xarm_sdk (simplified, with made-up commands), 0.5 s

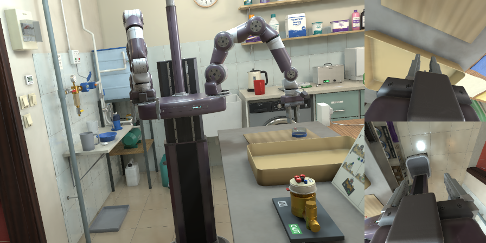R 307 -159 1134, 0 0 -100, 0 -100 0, 94. L 167 523 1018, 1 0 -100, -13 99 0, 27. Base. Camera 1757 -19 1394, -98 1 -20, 3 99 -11
right.set_servo_cartesian([306.8, -159.1, 1134.0, 179.9, -0.1, 0.0])
right.set_gripper_position(850)
left.set_servo_cartesian([167.1, 523.2, 1018.5, -179.9, 0.4, -172.6])
left.set_gripper_position(243)
base.move(0.0, 0.0, 0.0)

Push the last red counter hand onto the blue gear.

right.set_servo_cartesian([309.6, -159.4, 1133.1, 179.9, -0.1, 0.0])
left.set_servo_cartesian([169.6, 522.8, 1018.3, -180.0, 0.2, -172.5])
base.move(-42.0, 0.0, 0.7)
